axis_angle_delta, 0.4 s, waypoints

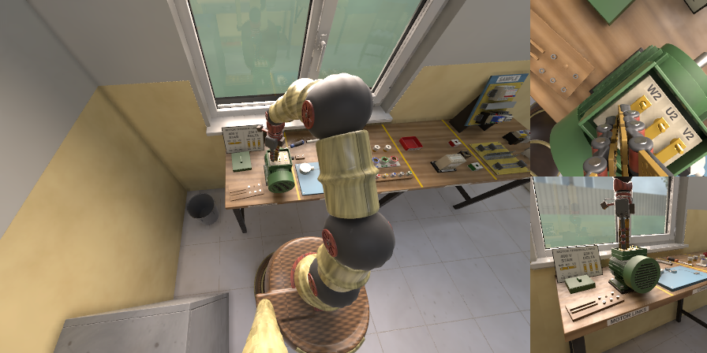R 598 80 206, 0 0 -100, 79 -61 0, 0. Camera 44 186 950, 51 -6 -86, -11 -99 0

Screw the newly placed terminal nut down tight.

position: 0.2 0.0 -0.2; rotation: 0.00 0.01 -1.00 19.3; gripper: 0.0
